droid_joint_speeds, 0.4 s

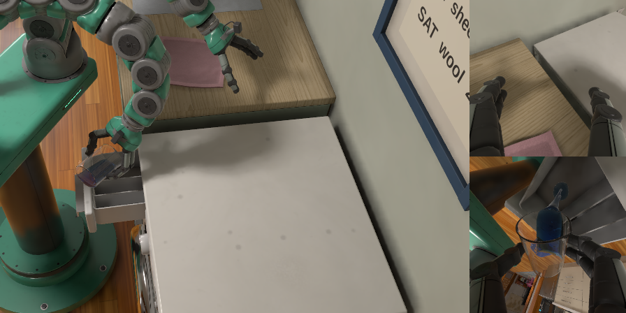R joints -10 8 -29 23 40 30 18, 373 -46 878, -38 -39 -84, 92 -19 -33, 61, tips 0 -43 146, 12 36 147, -12 35 147. L joints 24 2 19 37 27 -6 17, 586 347 969, 74 1 -67, 0 -100 -1, 126, tips 0 75 146, 12 -74 147, -12 -74 147. Camera 919 -725 2031, -18 59 -79, 91 40 9

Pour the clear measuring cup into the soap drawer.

[-0.04, 0.13, 0.03, -0.15, -0.46, 0.15, 0.66, 0.63, 0.000, 0.000, 0.000, 0.000, 0.000, 0.000, 0.000, 0.000, 0.000, 0.00, 0.00, 0.00, 0.00, 0.00, 0.00, 0.00, 0.00, 0.000, 0.000, 0.000, 0.000, 0.000, 0.000, 0.000, 0.000, 0.000]
